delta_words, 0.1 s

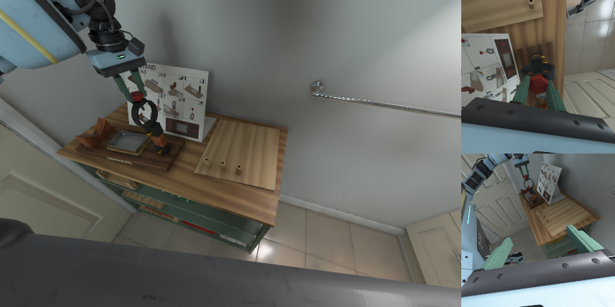R 342 158 111, -78 45 45, 52 6 85, 110. L -284 242 431, -1 100 -1, -62 -2 -78, 32. Base. Camera 528, 0 77 64, 100 0 0

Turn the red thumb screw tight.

R right 0 L near 1 tipnear 1 cw 11 close 7 B500500500
